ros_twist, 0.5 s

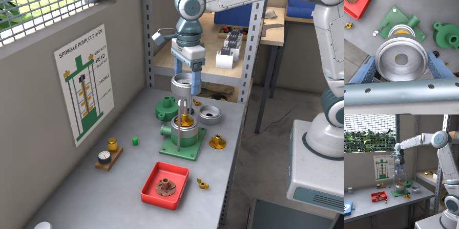R 523 184 226, 0 0 -100, 73 -68 0, 88. Base. Camera 303 912 629, 28 -78 -56, -94 -34 1

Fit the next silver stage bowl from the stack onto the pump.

twist: {linear: {x: 0.002, y: -0.001, z: -0.051}, angular: {x: 0.00, y: 0.00, z: -0.02}}
gripper: {position: 0.078}
cmd_vel: {linear: {x: 0.000, y: 0.000}, angular: {z: 0.000}}
